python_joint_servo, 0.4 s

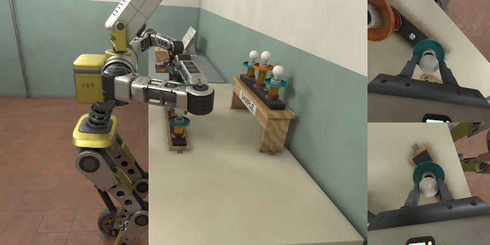R joints 89 29 -79 128 -84 99 -153, 296 -67 150, 0 0 -100, -95 31 0, 43. L joints 110 69 -101 137 -79 90 -87, 297 233 149, 0 0 -100, -43 90 0, 56. Torso joints 378. Base. Camera 153 -1155 618, 13 89 -43, 99 -12 7
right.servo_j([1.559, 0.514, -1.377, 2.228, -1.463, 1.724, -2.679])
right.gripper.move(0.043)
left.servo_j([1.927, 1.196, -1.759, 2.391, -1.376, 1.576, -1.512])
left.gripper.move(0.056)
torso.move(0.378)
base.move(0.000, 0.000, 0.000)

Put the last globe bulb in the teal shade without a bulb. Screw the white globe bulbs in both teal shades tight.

right.servo_j([1.624, 0.522, -1.434, 2.227, -1.436, 1.671, -1.723])
right.gripper.move(0.037)
left.servo_j([1.957, 1.194, -1.780, 2.389, -1.363, 1.572, -0.644])
torso.move(0.375)
